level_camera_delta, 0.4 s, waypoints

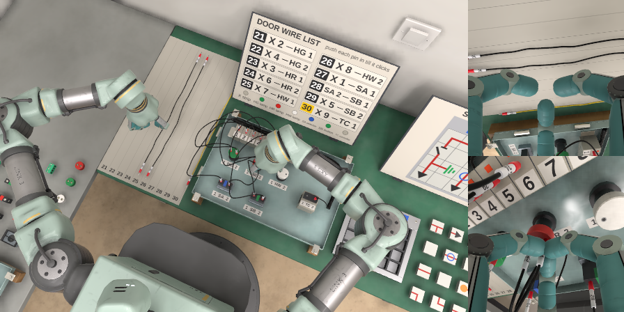R 78 1105 288, -17 98 6, 10 8 -99, 0, tips 0 -9 132, 5 3 131, -8 6 132. L -247 1083 411, 7 100 3, -1 -3 100, 18, tips 0 17 132, 15 -9 133, -15 -9 132. Base. Camera 1196, 0 96 27, 100 0 0

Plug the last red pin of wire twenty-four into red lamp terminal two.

R500509499499500500515t500518485i478488477m523485476 L493514501497489508500t500500500i500500500m500500500 B500500500
